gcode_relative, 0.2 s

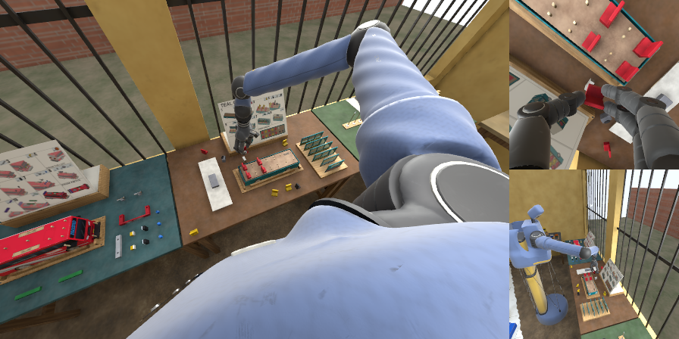R 711 -282 164, 1 1 -100, -50 87 1, 26, tips 0 -25 176, 15 21 177, -15 25 178. Base. Head -27 57. Camera 121 -40 913, 49 -25 -84, -46 -89 0

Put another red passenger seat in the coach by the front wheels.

G91 G1 X-17.7 Y-34.2 Z5.8 A0.2 B0.0 C14.9 S22.2
M100 (thumb) 0.0 -1.0 0.2
M100 (middle) 0.0 1.0 0.6
